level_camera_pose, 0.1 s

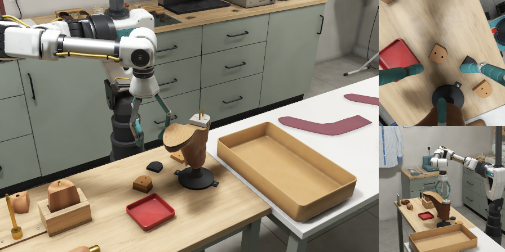R -120 676 1072, 0 100 -1, 43 1 90, 68, tips 0 -41 199, 35 20 199, -35 20 199. Camera 862, 1 51 86, 100 -1 0
R470669518500600499543501590068t500500500i500500500m500500500

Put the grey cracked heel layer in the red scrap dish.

R479654523500600500543500590069
